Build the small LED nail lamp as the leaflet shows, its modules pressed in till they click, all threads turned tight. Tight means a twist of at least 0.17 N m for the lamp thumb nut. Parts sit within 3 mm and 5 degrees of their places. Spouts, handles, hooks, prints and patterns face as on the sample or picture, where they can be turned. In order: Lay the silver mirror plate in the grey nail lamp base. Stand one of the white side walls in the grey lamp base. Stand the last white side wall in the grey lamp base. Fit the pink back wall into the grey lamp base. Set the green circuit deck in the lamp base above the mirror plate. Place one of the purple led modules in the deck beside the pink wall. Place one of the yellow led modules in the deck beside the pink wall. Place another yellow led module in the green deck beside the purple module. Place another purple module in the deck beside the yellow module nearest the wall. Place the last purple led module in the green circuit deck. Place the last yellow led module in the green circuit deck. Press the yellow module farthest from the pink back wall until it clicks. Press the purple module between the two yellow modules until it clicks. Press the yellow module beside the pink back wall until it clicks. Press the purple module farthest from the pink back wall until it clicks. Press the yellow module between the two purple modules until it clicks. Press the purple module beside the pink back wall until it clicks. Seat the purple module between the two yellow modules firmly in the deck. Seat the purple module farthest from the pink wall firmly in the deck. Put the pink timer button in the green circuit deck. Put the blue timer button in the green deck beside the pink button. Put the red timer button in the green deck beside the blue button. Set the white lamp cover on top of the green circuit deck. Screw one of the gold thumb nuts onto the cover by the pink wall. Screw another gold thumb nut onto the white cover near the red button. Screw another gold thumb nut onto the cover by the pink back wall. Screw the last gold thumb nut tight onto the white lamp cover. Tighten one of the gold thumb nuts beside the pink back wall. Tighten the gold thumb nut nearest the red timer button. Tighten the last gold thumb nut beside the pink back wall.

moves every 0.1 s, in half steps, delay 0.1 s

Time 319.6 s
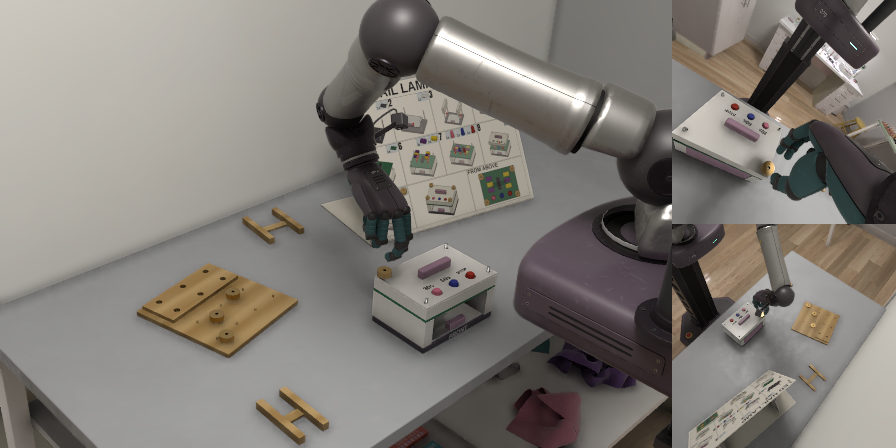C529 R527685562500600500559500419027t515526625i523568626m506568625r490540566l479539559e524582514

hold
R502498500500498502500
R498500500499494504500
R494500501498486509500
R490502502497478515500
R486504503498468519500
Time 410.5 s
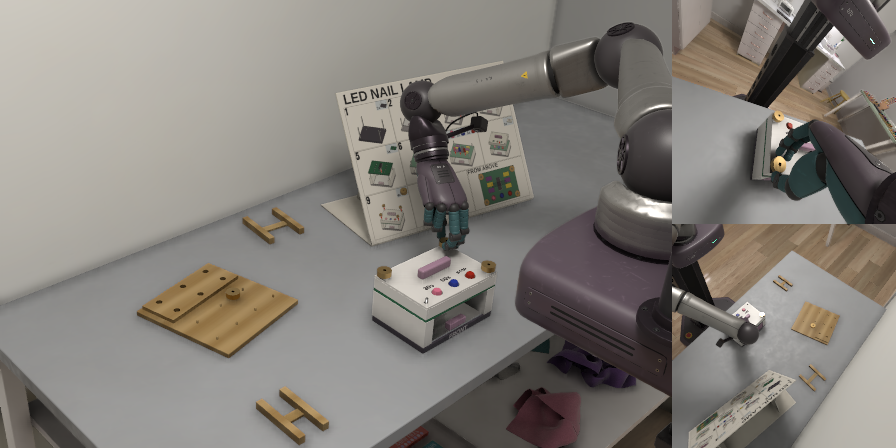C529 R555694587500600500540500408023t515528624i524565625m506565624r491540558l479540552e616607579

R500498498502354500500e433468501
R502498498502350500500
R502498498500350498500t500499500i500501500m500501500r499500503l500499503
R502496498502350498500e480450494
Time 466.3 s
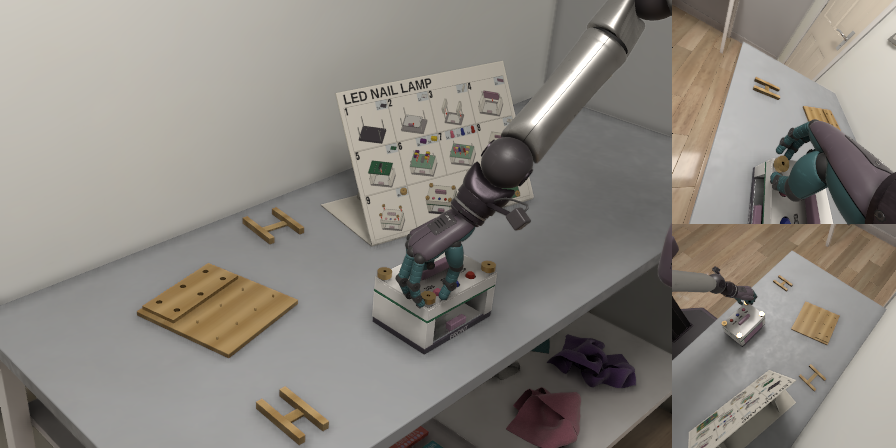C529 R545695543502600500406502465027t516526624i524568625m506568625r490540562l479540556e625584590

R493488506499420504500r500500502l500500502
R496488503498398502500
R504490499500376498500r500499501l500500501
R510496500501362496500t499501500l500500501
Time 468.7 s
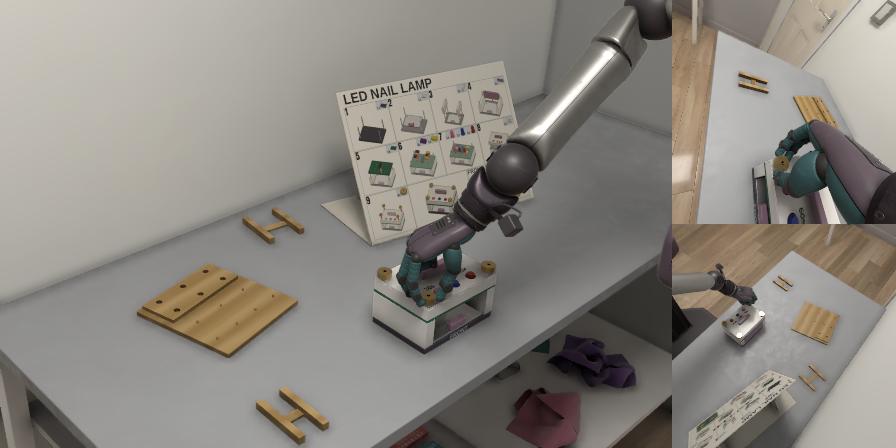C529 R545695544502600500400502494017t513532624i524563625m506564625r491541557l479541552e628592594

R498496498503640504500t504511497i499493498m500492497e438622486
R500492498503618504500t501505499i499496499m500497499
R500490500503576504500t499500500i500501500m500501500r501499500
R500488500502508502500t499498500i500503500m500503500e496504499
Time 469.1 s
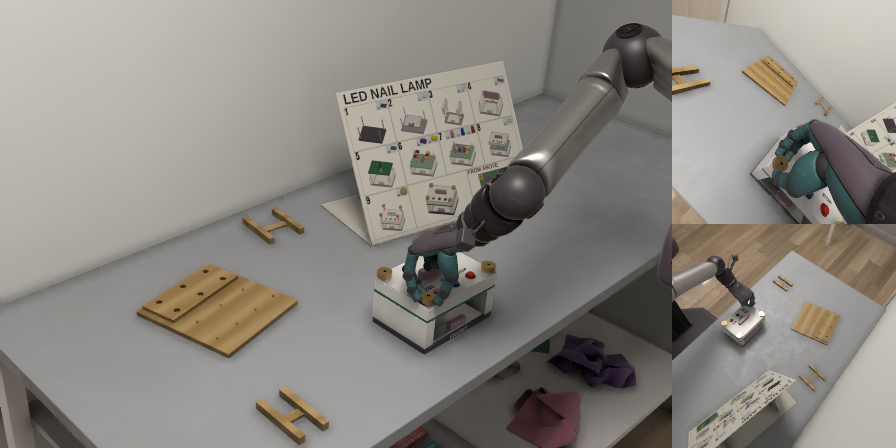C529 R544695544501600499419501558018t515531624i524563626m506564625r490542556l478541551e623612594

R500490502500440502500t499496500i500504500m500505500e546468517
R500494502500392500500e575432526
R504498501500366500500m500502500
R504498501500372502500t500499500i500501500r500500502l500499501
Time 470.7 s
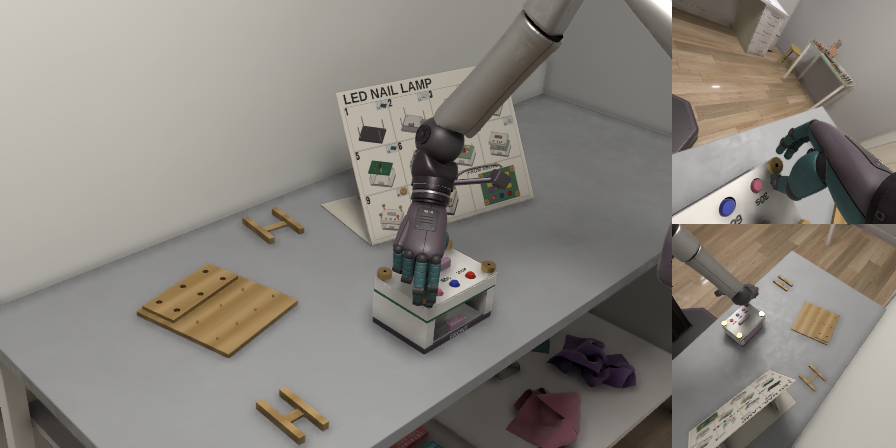C529 R543693543499600500489500401027t515526625i524568626m506568625r490540565l479539559e594569561

R507510503i500494500m500495500e471534486
Rt500504499i499499499m500499499e487518495
R504504501500508500500t501508498i499497499m500499499r500500499l500500499
R504502499500554500500t501512497i499495498m500497498r500500497l500500497
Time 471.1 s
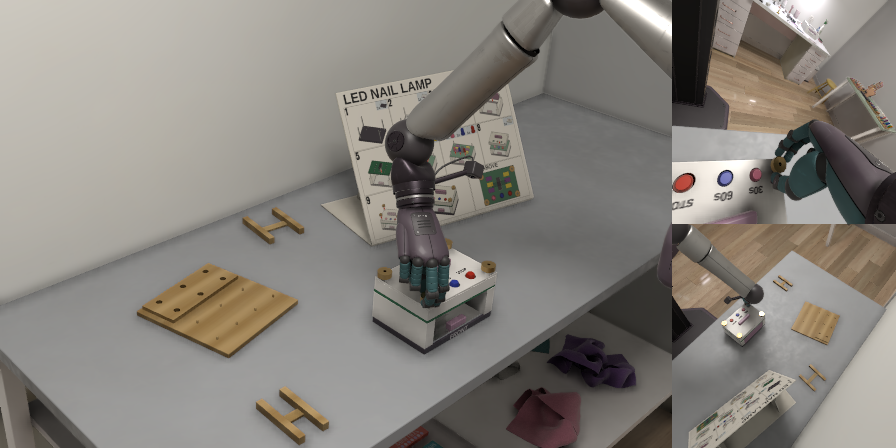C529 R544695544500600500520500402021t515527624i524563625m506563625r490540566l479539560e588574557

R504500499500600502500t501511497i499494498l501500497
R506500499500630500500m500497499r500500497e564452542
R504498499500642502500t502512497i499494498m500497499r500500497l501501498
R502498500500638500500t503513497l500500498
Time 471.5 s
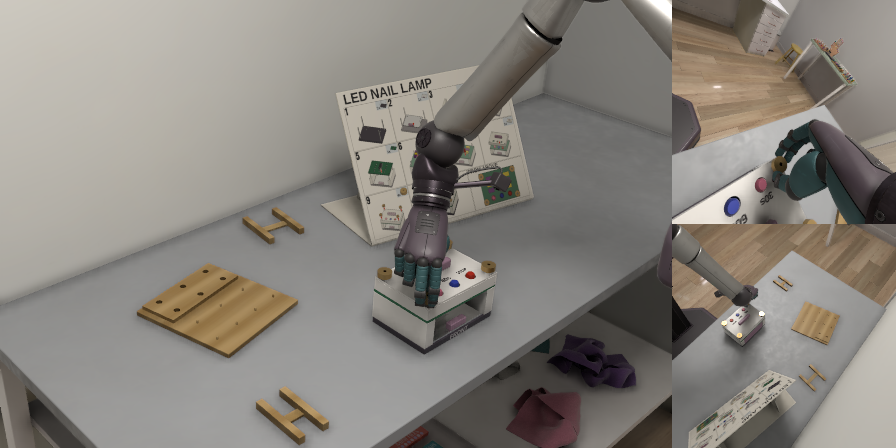C529 R544695544500600500469500405018t514529624i524562625m506562624r490540563l479539557e594570562

R502500500500630500500i499495499r500500497l500500498
R505502497500614500500r500500497l500500498
R507502496500596498500l500501498
R507498496500584498500r499501497l500501498e644650646
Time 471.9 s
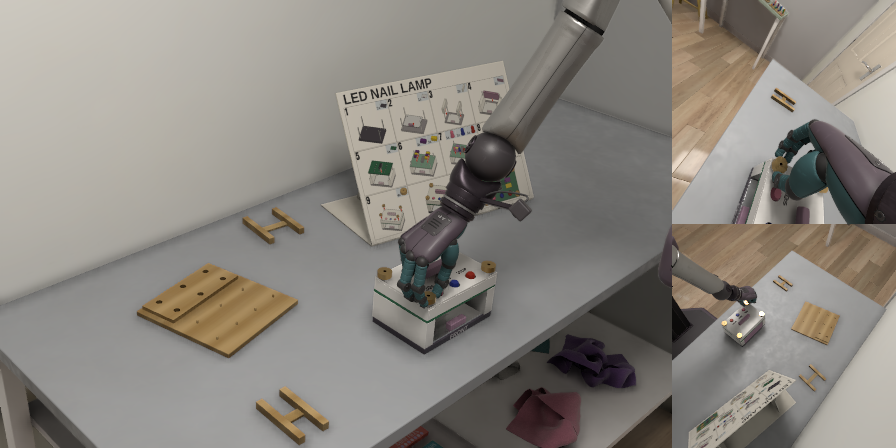C529 R544695544500600500415500448017t513529624i523561625m506561624r491540559l479540554e608568574

R504494499500578498500e611648606
R502494500500590502500t506511497m500495499l500501498e569638568
R498494500501610504500
R498494500501620504500i499493498m500493498r500501499
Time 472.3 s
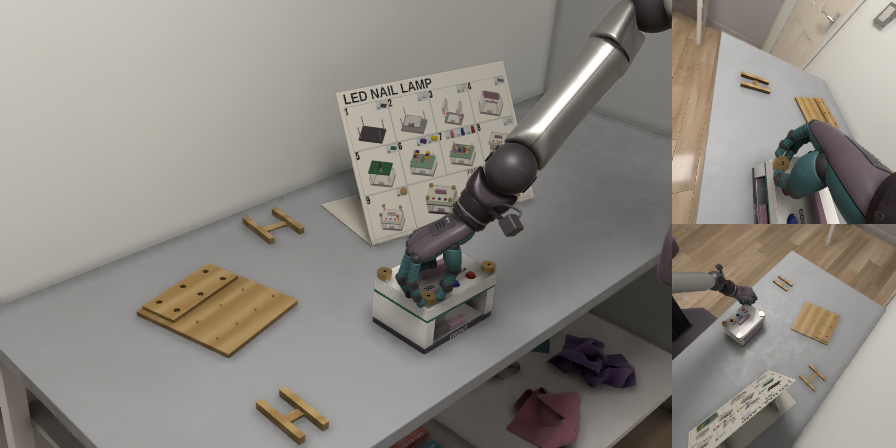C529 R545695543502600500400502492017t513531624i524563625m506564625r490541557l478541552e626589593

R498494498501618504500e456604495
R500496498501602504500
R500496498503580504500t502510497m500495498r500502499
R500496498502556502500
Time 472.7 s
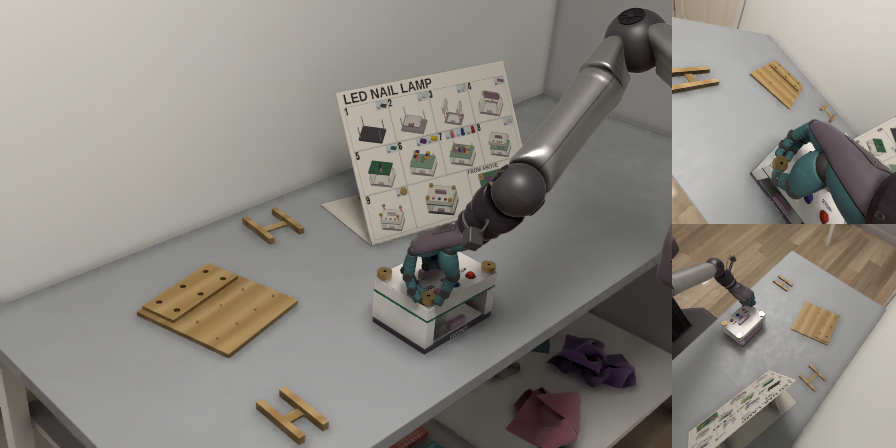C529 R544695544501600499414501551017t516531624i524563625m506563624r490542556l478541551e623606594

hold
hold
R502496498500506500500
hold
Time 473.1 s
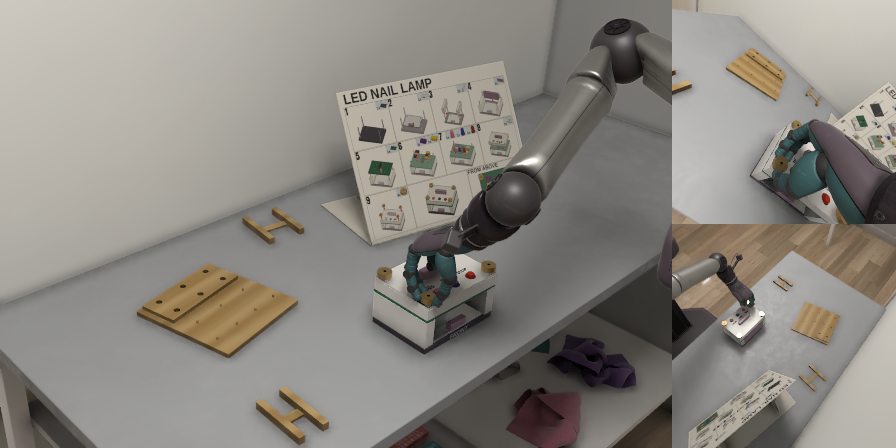C529 R544695544500600500425500566017t515530624i524562625m506563624r490543556l478541551e618609592

hold
R502492500t501508498i499495499m500496499
R502490500500492500500t501503500i500498500m500499500
R502488500500454500500t500499500i500501500m500501500e538474515
R502492500500410500500t500497500i500503500m500503500e571446529
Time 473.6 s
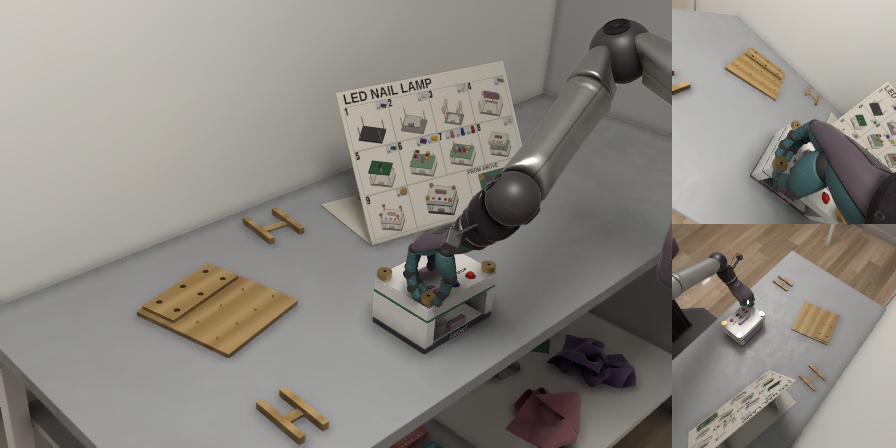C529 R544695544500600500425500566018t515530624i524563626m506563625r490543556l478541551e617609592

R502494500500378500500e578422525
R504498501500366500500
R504500501498376502500i500502500
R504498501498392502500t500499500i500502500r500499502l501498502e473362457
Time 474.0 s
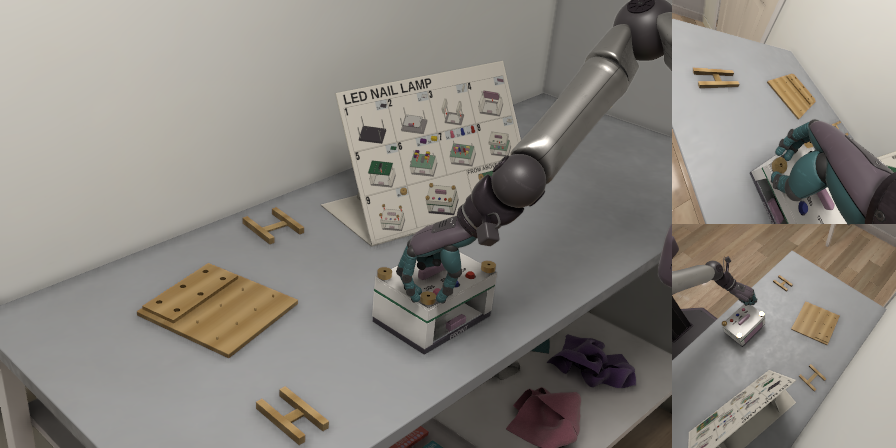C529 R544694543502600500401502516024t515527624i524566626m506566625r490543556l478541551e627599595

R504498501496408503500m500501500r500498506l500498505
R498494502499412504500r500498506e377342368
R493490504499404504500l500500503e364372352
R493486504499388504500e375424364
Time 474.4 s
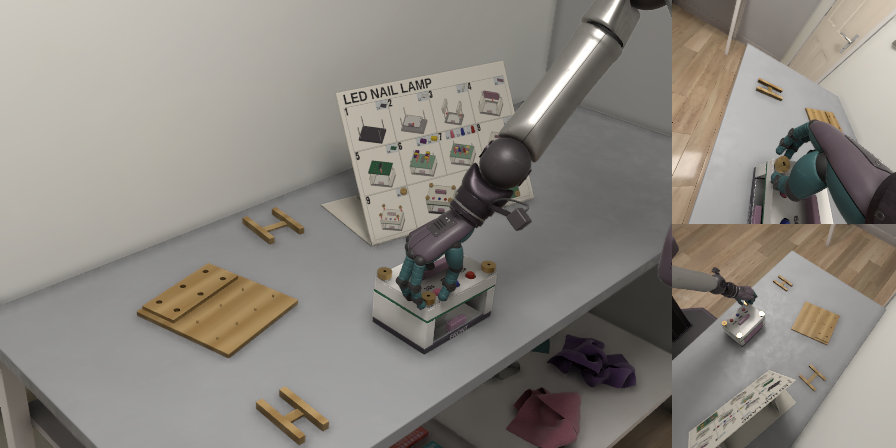C529 R545695543502600500406502466026t515526624i524567626m506568625r490542559l478540554e618575584

R500490502498372498500r500500502l501500502e395476395
R508494500499360496500e409516423
R511498502501354496500r500499501e416540439
R511500502501354496500t500501500i500495500m500497500r500499503l500500502e422552448
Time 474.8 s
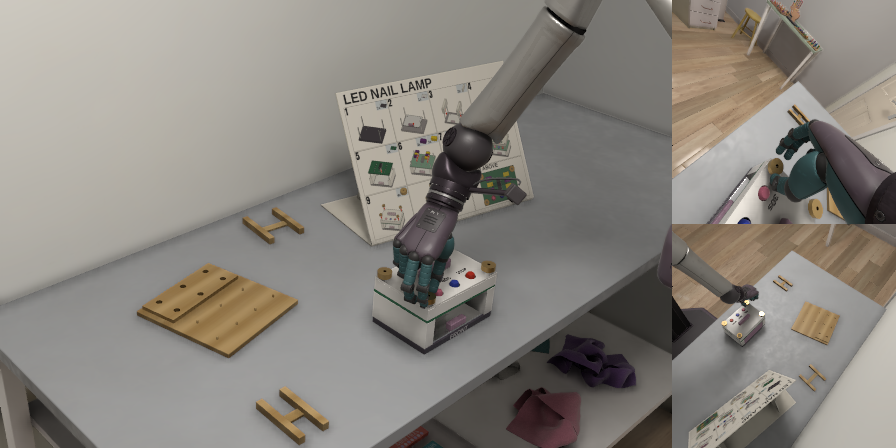C529 R543694543498600500452499412028t515525624i524567626m506568625r490541563l479539557e600567566

R509504502501388496500i500494499m500496500
R507508503501432496500t500499500m500496500
R506510501t500501500i499499500m500501500
R504506501500494500500t500506499i499498499m500500499r500500499
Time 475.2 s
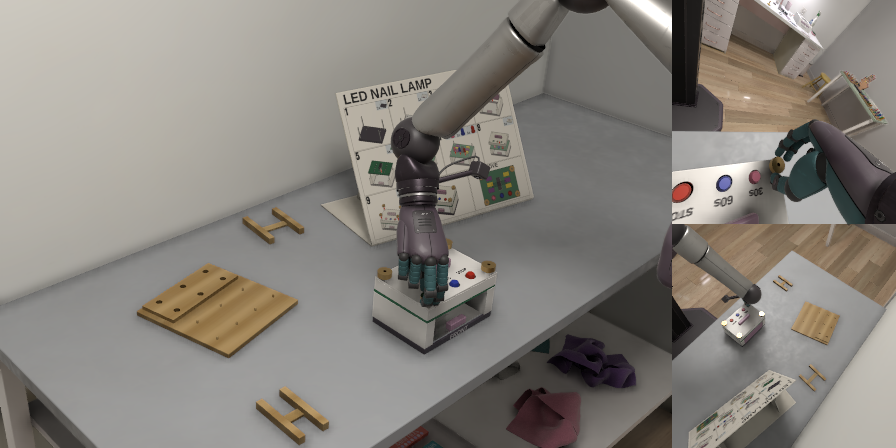C529 R544694543500600500516500401023t515525624i524563625m506564625r490540566l479539559e590573559

R504502499500536500500t501511498i499495499m500497499r500500497l500500497
R504500497500582500500t501513497i499493498m500495498l501500497
R504498497500620500500t501507498i499495499m500497499r500500497
R504498497498640502500t501508499i499495499r500500497l501501498e571454547
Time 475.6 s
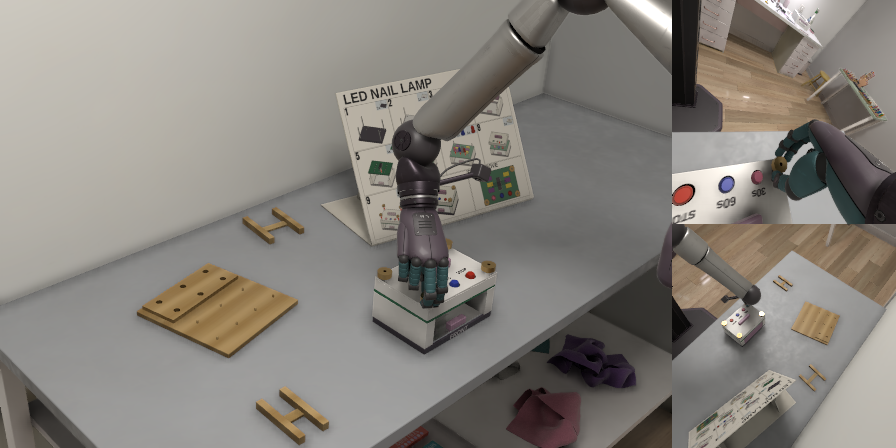C529 R544695544500600500511500401019t515529624i524562625m506563624r490540564l478539558e591573561

R502498498498644502500t501510498i499495499m500498500l500500498
R502498500500642500500t502512497i499495499r500500497l500500498
R506502499500630498500t502514496m500497499r500500497l500500498
R510502498499612496500t502515496l500501498e647610652
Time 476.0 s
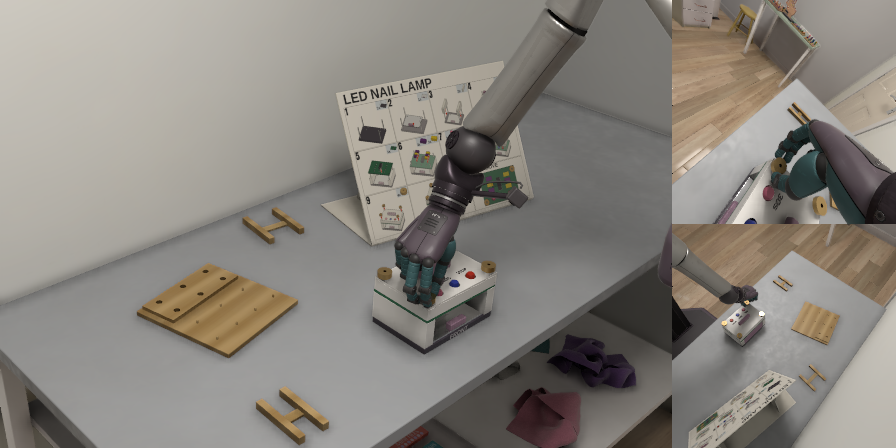C529 R543695543499600500433499426019t515527624i523560625m506561624r490540561l479540555e603567569

R508500498499598496500t502514496r500501498l500501498e644648646
R504496499500594498500r500501498l500501498e610656608
R500496500502604502500t505511497i499495498m500494498
R498494502503620504500t504509498m500492498r499501499l500501499
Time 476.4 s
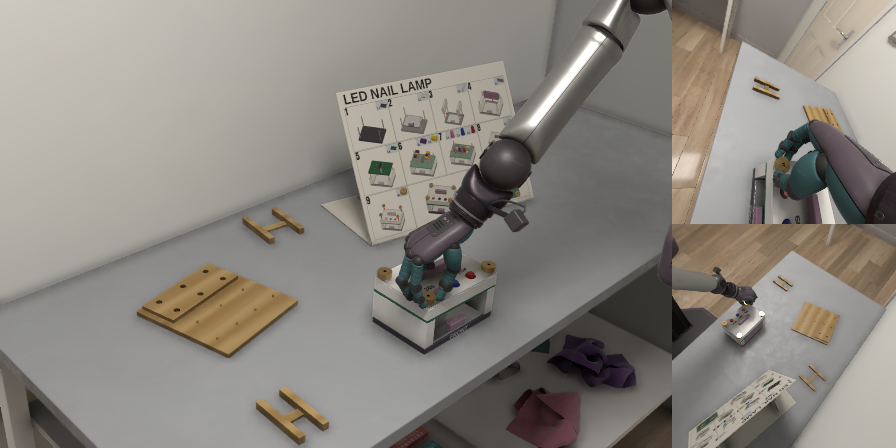C529 R545695543502600500403502476017t513531623i523561625m506565624r490541558l478541552e623584590

R498494502503636504500e471632508
R500494500501640504500t502507498m499493498
R502492500503608504500t500503499i500498499m500498499r501500500e434576479
R502490500503558504500t499500500i500501500m500502500l500499500
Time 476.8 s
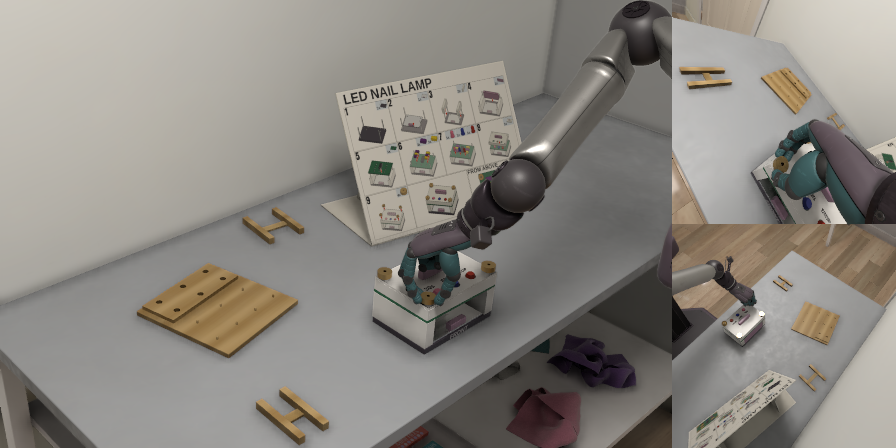C529 R544695543501600499410502543017t516530624i523562625m506564625r490541557l478542551e623605594

R502490502502486502500t499498500i500503500m500504500
R502492502500422502500t499498500e557456519
R503494504500382500500e576424523
R504498501500366500500m500499500
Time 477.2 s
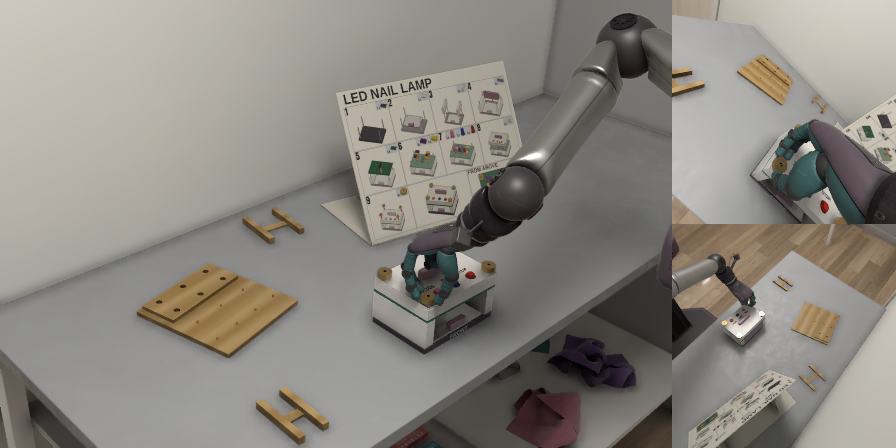C529 R544694543501600500415501552023t515528624i524564625m506567625r491541557l478541551e622606593

R504498499500374502500i500503500r499499502l501500501
R502498500498390502500t500499500m500499500e475360458
R502498500496406503500l500500502
R496494501497412505500r500500502e381340373
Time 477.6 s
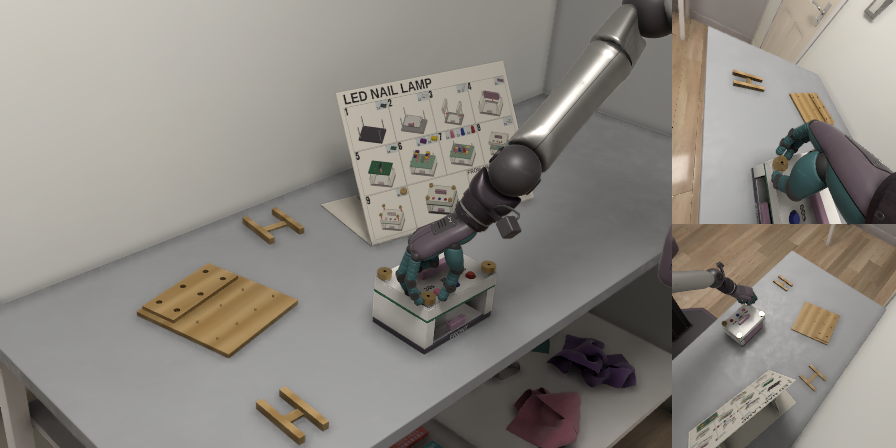C529 R545695543502600501400502493024t515528624i524566625m506567625r490541558l478541552e627589593

R492490502497404507500e364368352
R493486504499390504500m501499500e372418363
R500488502500372500500r500500502l501500501e392470391
R506494501502360498500e407512421
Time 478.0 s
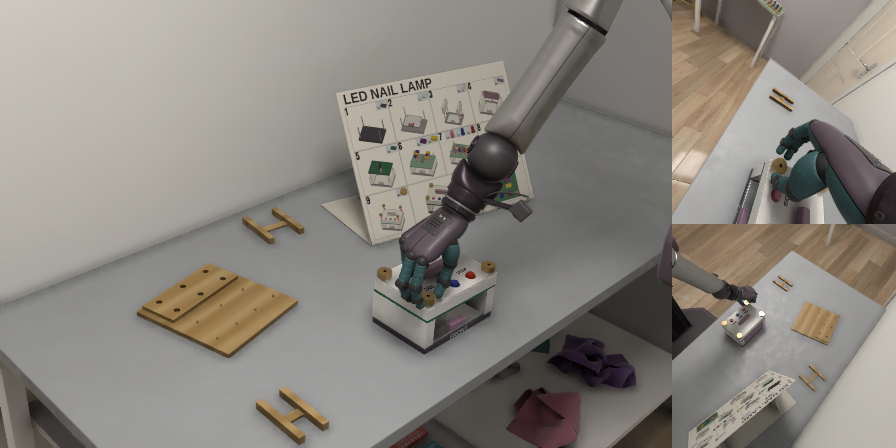C529 R543694543498600500422499438027t515525624i524568625m506567625r490540560l478541553e608567573

R509498502501354496500t499503500r500500501
R511502502501352496500t499500500i500498500m499498500r500500505l500498505
R509504502501382496500t500499500i500495500m499496500l500498505
R507508503501428496500m499496500
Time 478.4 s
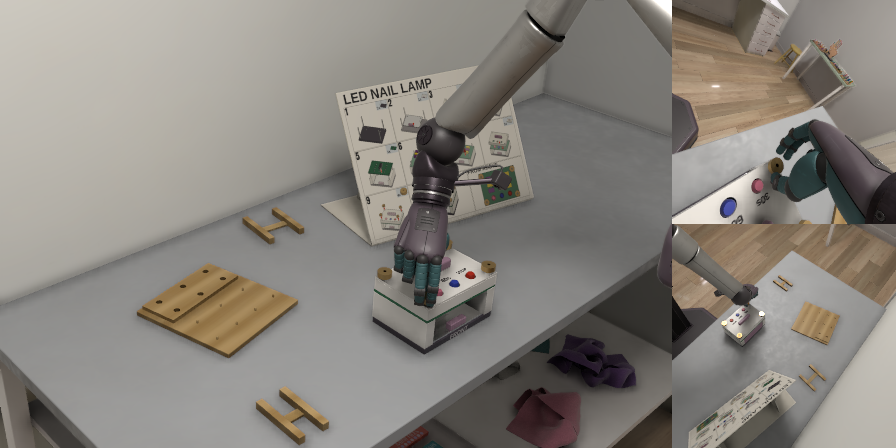C529 R543693543498600500489500401026t515526624i524568625m507567625r490540562l479540555e594570562

R507508503i500495500m500496500
R504506501t500505500i500500499m500499500
R504502499500530500500t501510499i499498499m500498499r500500497l501501498e509492506
R504502499500578502500t501514497i499496498m500496498
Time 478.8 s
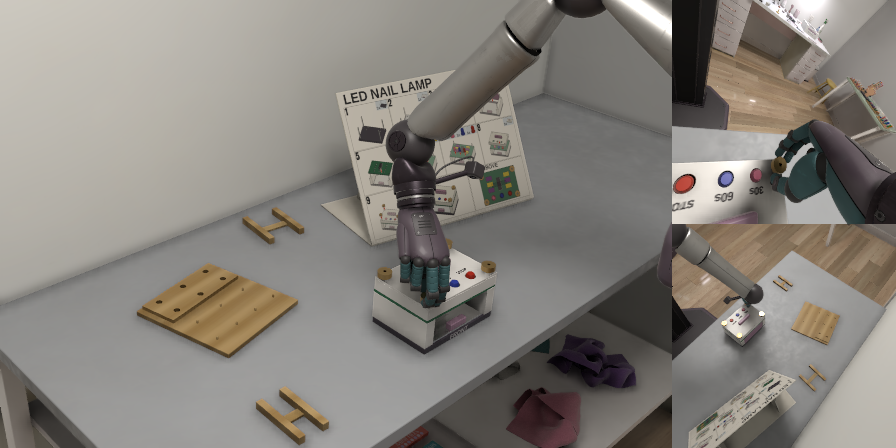C529 R544695544500600500520500402022t515525624i524563625m506562625r490540566l478539559e589575559

R504500499500618502500t501510497i499496499m500497498r500500497l501501497
R504498497498640500500t501511497i500495499m500495498r500500497l501500498e570454545
R504498497498644500500t502512497i499495499r500500497l500500498
R502498498498644500500r500500497l500500498
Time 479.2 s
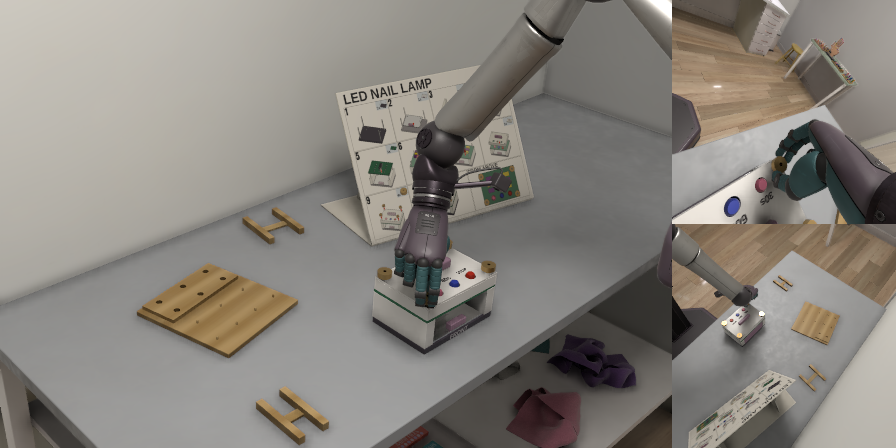C529 R544695544500600500469500405018t515529624i523562624m506562624r490540563l479540556e596569564

R505500497500632500500i499496499r500500497l500500498
R509502496499614496500m500497499l500501498
R510498498499598496500r500501497l500501498e641644643
R506496499500592498500e612652610
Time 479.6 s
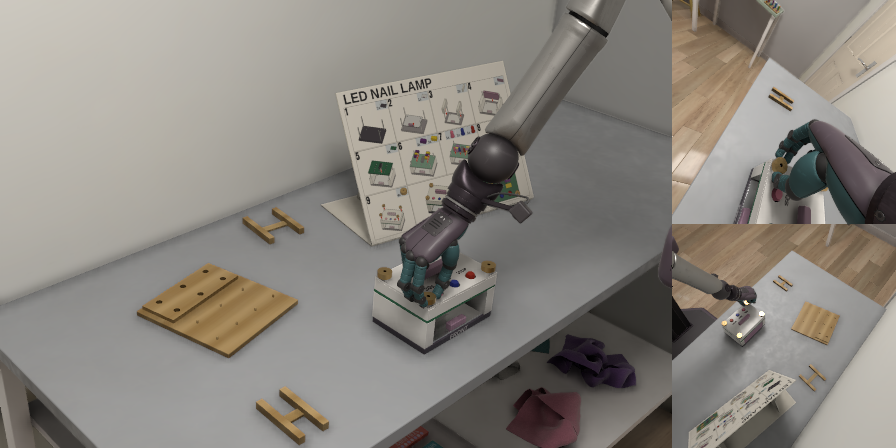C529 R544695543499600500413499451017t514528624i523561624m506561624r490540559l479540554e613572580

R502494500500604500500
R500496498501618504500t505510498m500492498r499501499l500501498
R500496498501622504500e482628512
R500496498501616504500
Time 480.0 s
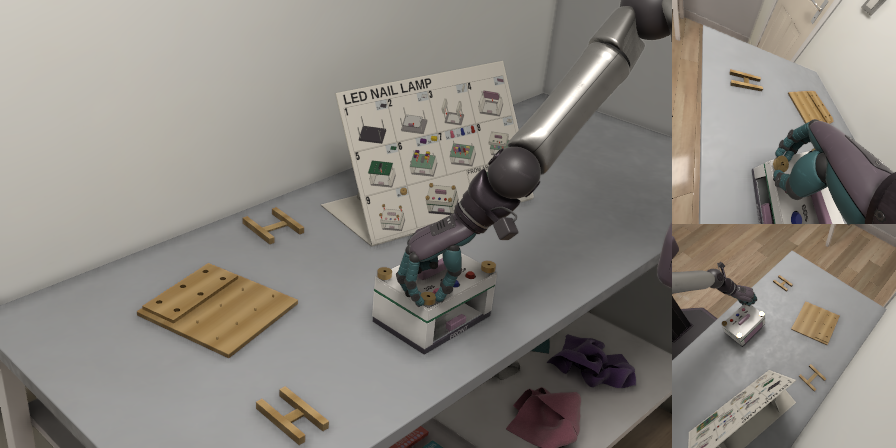C529 R544695543502600500400502504017t513531624i524563625m506564625r490541557l479541552e627595594

R500496498502596502500i499494498r500501499e444576485
R502496498502576502500
R501496496502550502500
hold
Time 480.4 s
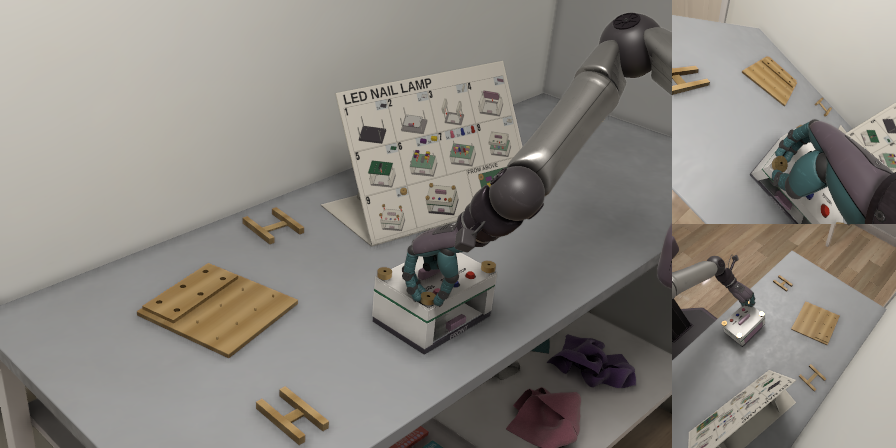C529 R544695544501600500418501557017t515530624i524563625m506562625r490542556l478542551e620609593

hold
hold
R502498498
hold
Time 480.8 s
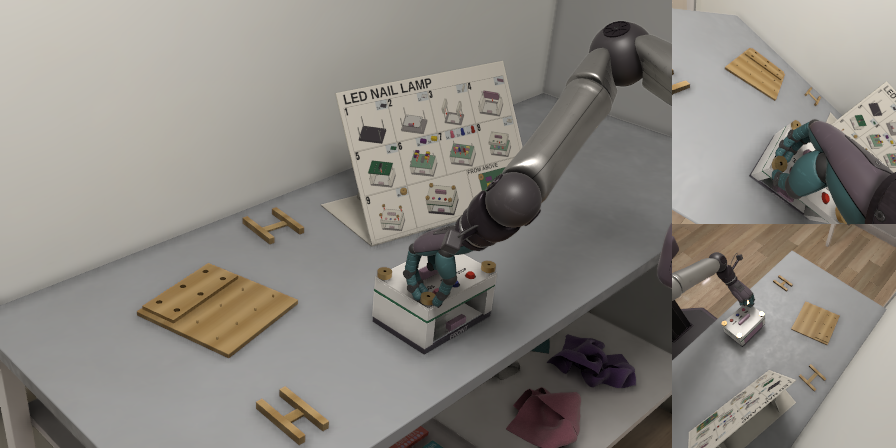C529 R544695544500600500425500567017t515530624i524563625m507563625r490542556l478542551e618611592

R502496498t501506498i499496499m500496498
R502492498t500501500i500499500m500499500
R502490498498482500500t500498500i500502500m500502500
R500490500498440500500t500496500i500504500m500504500e549464519
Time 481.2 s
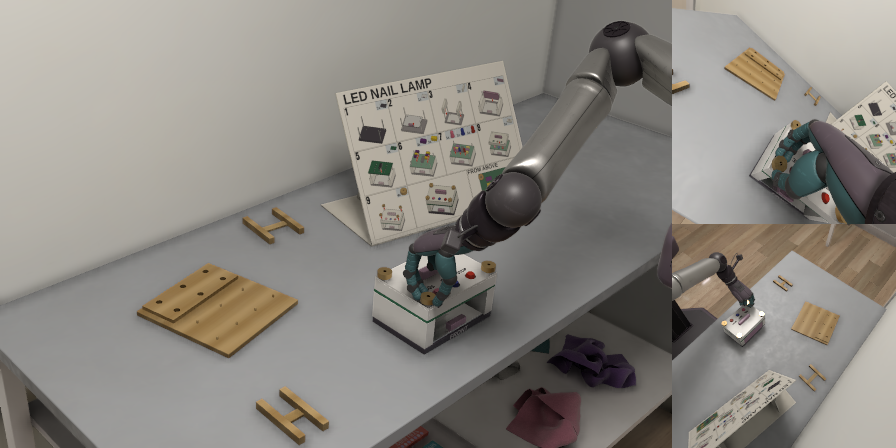C529 R544695544500600501426500567018t515530624i524563625m507563625r490542556l478542551e618610592

R500494500500398500500e573438526
R502496502500372500500t500498500i500501500
R504498501500368500500i500501500m500502500r500499502l500499502
R504498501498382502500m500501500r500499504l500499503e501368475
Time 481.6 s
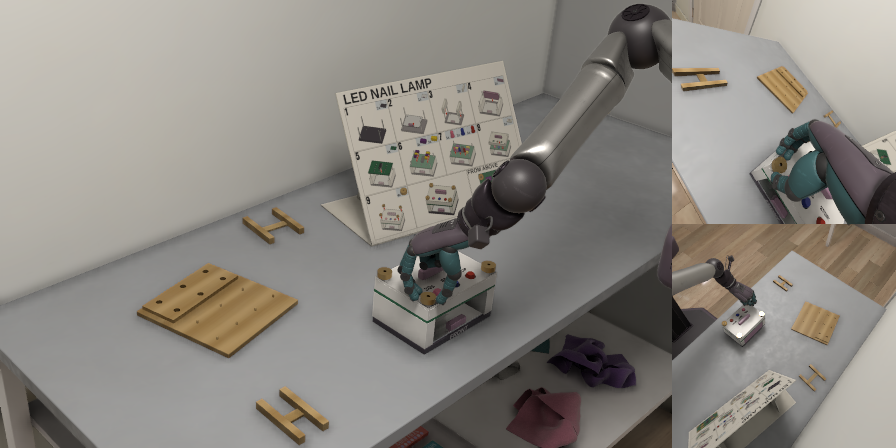C529 R544694543501600500404501529025t515526624i524567625m507567625r490542556l478542551e626602595

R502498500496398503500r500497505l501498506e456360446
R500496500496410503500r500499506l500499504
R495492503499410504500t500499500e372348361
R491488504499398506500r500501503l500500502e366386354
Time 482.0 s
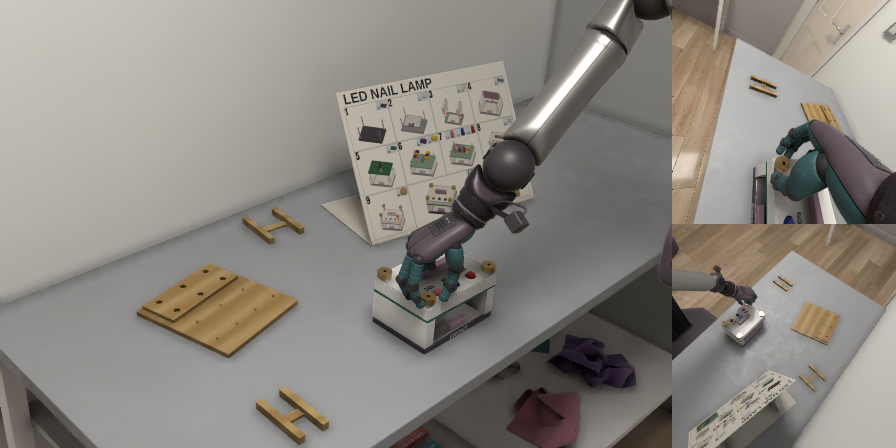C529 R545695543502600500405502468027t515526624i524568625m507569625r490540561l478540556e621580588

R495486503499384504500r500500502e383440375
R504490501500368498500r500500502
R509494502501358496500t499502500l501500501
R511500502501352496500
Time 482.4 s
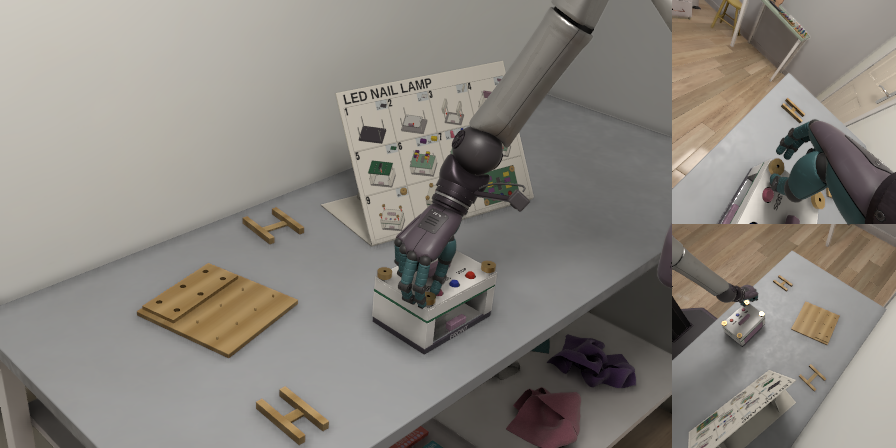C529 R543694543498600500433499426029t515524624i524568625m507568625r490540565l478540557e602566568

R509502502501360496500t500505500i500496500m500495500r500500501l501499502e427554451
R509506502501400496500t500505500
R506508501t500505500i500495500m500495500
R504508499500478498500t500501500i499500500m500499500
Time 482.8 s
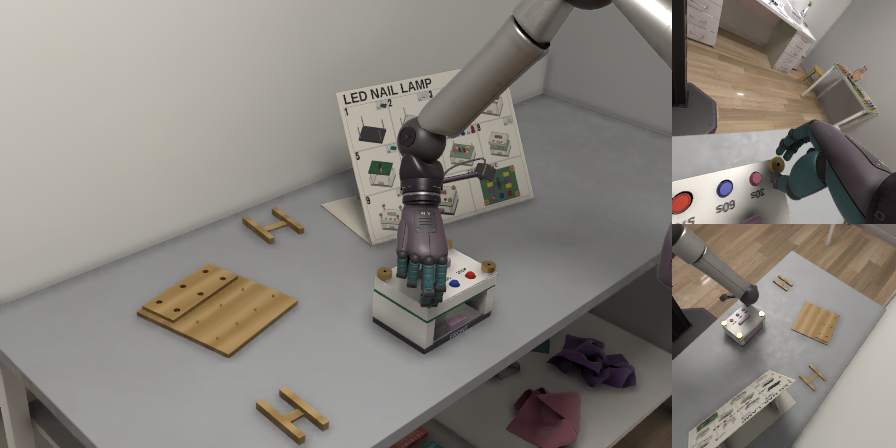C529 R544694544499600500511500401022t515528624i524565625m507565625r490540566l479539559e591573560

R504506499500504500500t500505498i499498499m500498499r500500499l500501499
R504504499500548500500t501511497i499496499m499496498r500500497l500500498
R505500497500594500500t502513496i500495498m499495497l501500497
R505500497498628500500r500500497l501500497e564456544
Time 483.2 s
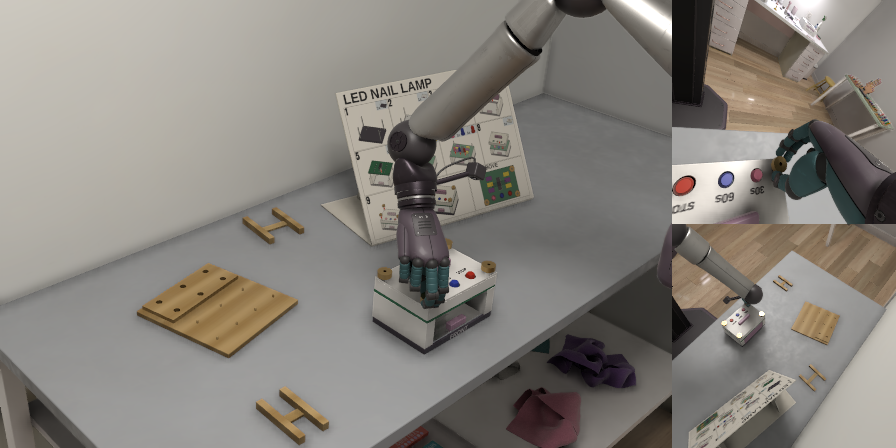C529 R544695544500600500513500401019t514529624i523564625m506563625r490540565l479539559e590574560

R504498497498642500500t502513497i500495499m500495499r500500497
R504498497498644500500r500500497l500500497
R504500497500638500500m500496499r500500497
R507502496500624498500i499497499r500500497l500500498
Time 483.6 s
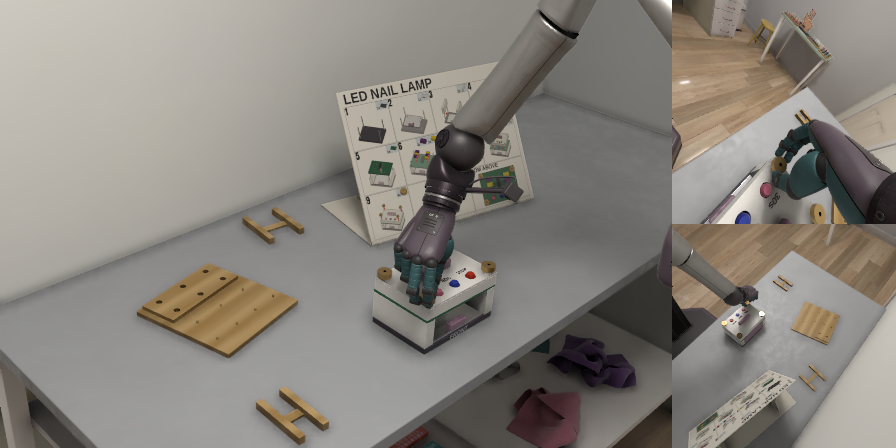C529 R544695544500600500444499417018t514528624i524562625m506561625r490540562l479539555e601567567

R509502496500606498500m500498499r500501497l500501498
R507500496500594498500t503515496e636652638
R504496497500596500500t505514496m500496498r500501498l500501498e605658603
R500494498500610502500m500493498l500501499
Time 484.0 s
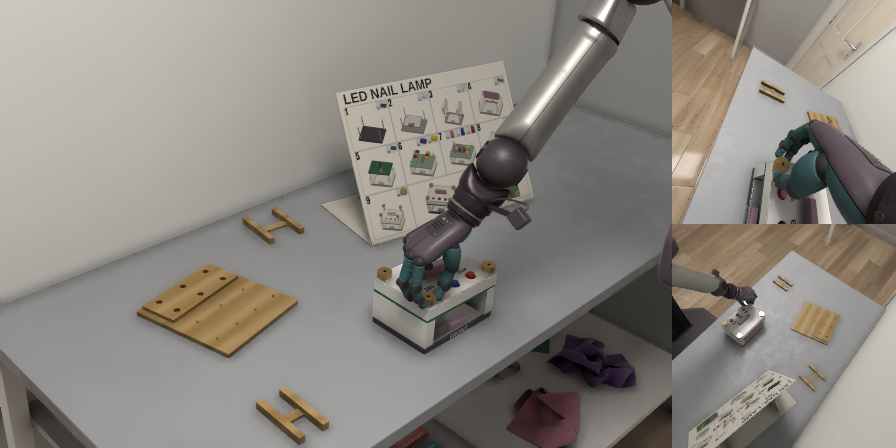C529 R544696543501600500406501466017t512530624i523562625m506564625r490541558l479540553e620579587

R498494498501620504500e513640532
R498494498501614504500t504510497i499494498r499501499l500501499
R498494498501600504500e458588492
R499496496500578502500
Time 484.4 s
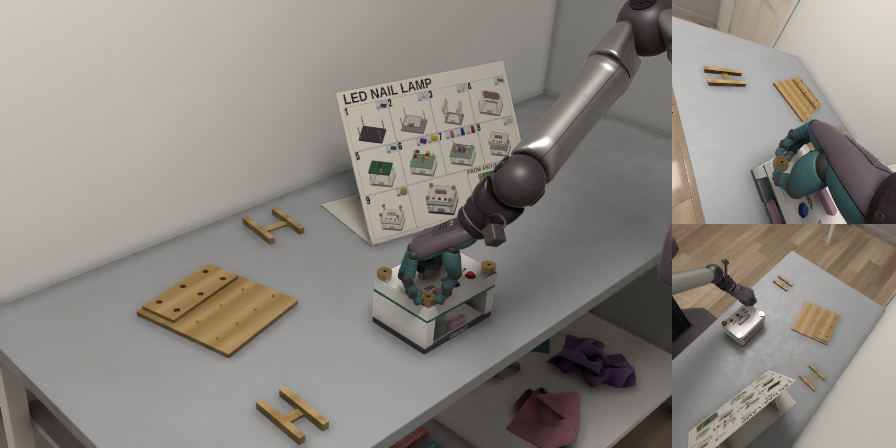C529 R544695543501600500402501518017t515531624i524563625m506564625r491541557l479541552e626601595

R499496496500560502500t503512497r500501499
R502496498500544502500
R502496498502532500500
R502496498502520500500
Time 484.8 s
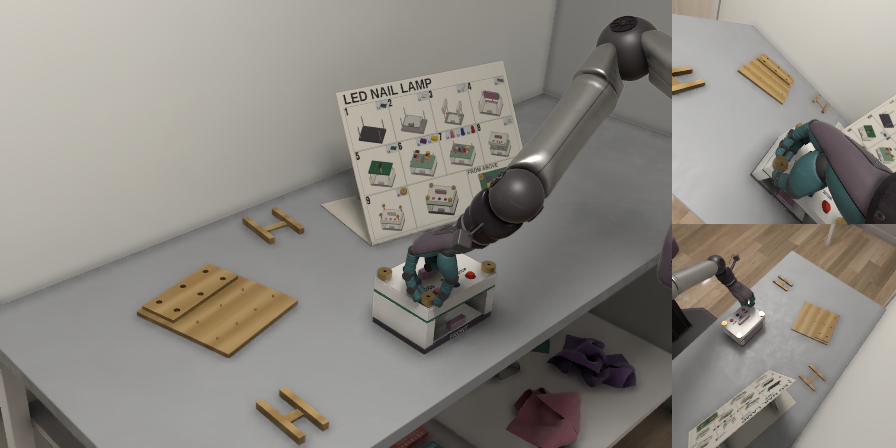C529 R544695543500600500420500560017t515531624i524563625m506563625r490542556l478541551e620609593

hold
hold
hold
R500496498t501510497
